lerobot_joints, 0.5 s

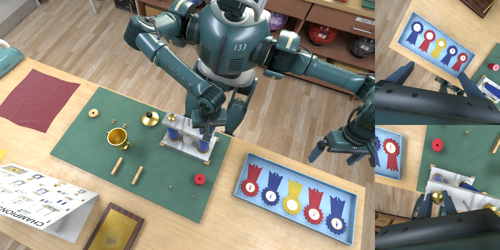R joints 123 2 -109 85 -55 78 44, 416 59 224, 0 0 -100, 49 -87 0, 26. L joints 115 84 -83 104 -87 111 -140, 382 463 295, 20 7 -98, 34 -94 1, 110. Torso joints 404. Base. Camera 771 136 984, -41 -18 -90, -41 91 1
{"right_j1.pos": 122.9, "right_j2.pos": 1.9, "right_j3.pos": -109.0, "right_j4.pos": 84.5, "right_j5.pos": -54.9, "right_j6.pos": 78.1, "right_j7.pos": 43.8, "right_grip.pos": 24, "left_j1.pos": 115.2, "left_j2.pos": 83.7, "left_j3.pos": -83.0, "left_j4.pos": 104.2, "left_j5.pos": -87.0, "left_j6.pos": 110.9, "left_j7.pos": -140.0, "left_grip.pos": 100, "t1.pos": 403.9, "forward.pos": 0.0, "left.pos": 0.0, "turn_left.pos": 0.0}

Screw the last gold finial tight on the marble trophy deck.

{"right_j1.pos": 130.7, "right_j2.pos": -1.7, "right_j3.pos": -118.7, "right_j4.pos": 84.3, "right_j5.pos": -43.8, "right_j6.pos": 71.7, "right_j7.pos": 99.9, "right_grip.pos": 0, "left_j1.pos": 115.2, "left_j2.pos": 83.7, "left_j3.pos": -82.9, "left_j4.pos": 104.1, "left_j5.pos": -86.9, "left_j6.pos": 111.0, "left_j7.pos": -140.1, "left_grip.pos": 100, "t1.pos": 403.2, "forward.pos": 0.1, "left.pos": 0.0, "turn_left.pos": 0.0}
